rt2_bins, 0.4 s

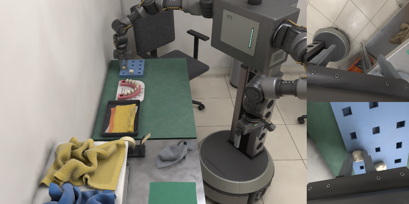R 412 -678 40, 0 -1 -100, -79 61 0, 26. L 379 328 148, 0 -1 -100, 99 -14 0, 108. Base. Camera 1190 850 1096, -42 -65 -63, -82 58 -5

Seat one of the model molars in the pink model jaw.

0 127 128 137 128 128 128 255 128 128 128 128 128 128 5 128 128 128
